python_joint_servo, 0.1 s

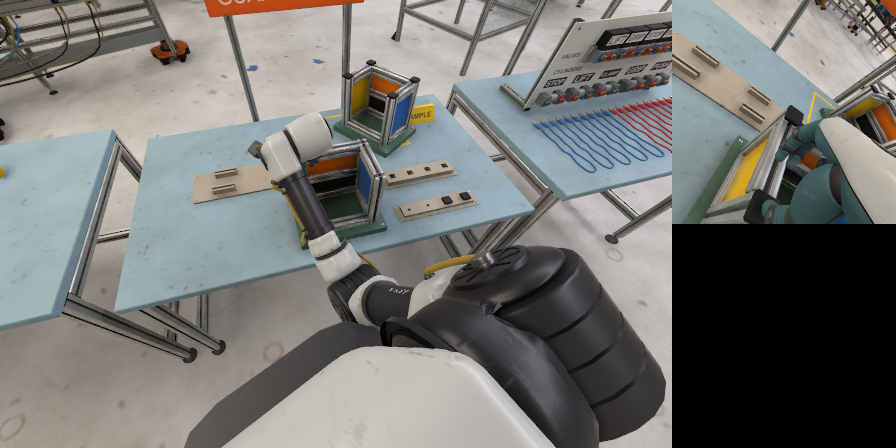R joints 24 0 105 -13 -93 17, 518 -264 258, 0 1 -100, 93 -36 0, 43, tips 15 18 124, 24 76 125, 6 76 125, -10 40 66, -22 39 59. Torso joints 455. Base. Head -35 55. Camera 46 -42 767, 47 -33 -82, -57 -82 0
arm.servo_j([0.416, -0.003, 1.829, -0.220, -1.631, 0.292])
arm.gripper.move(0.043)
arm.move_thumb(0.015, 0.018, 0.124)
arm.move_index(0.024, 0.076, 0.125)
arm.move_middle(0.006, 0.076, 0.125)
arm.move_ring(-0.010, 0.040, 0.066)
arm.move_little(-0.022, 0.039, 0.059)
torso.move(0.455)
base.move(0.000, 0.000, 0.000)
head.move(-0.609, 0.959)

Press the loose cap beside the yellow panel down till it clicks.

arm.servo_j([0.377, -0.004, 1.803, -0.222, -1.571, 0.300])
arm.move_thumb(0.016, 0.017, 0.124)
arm.move_little(-0.021, 0.039, 0.059)
head.move(-0.608, 0.959)
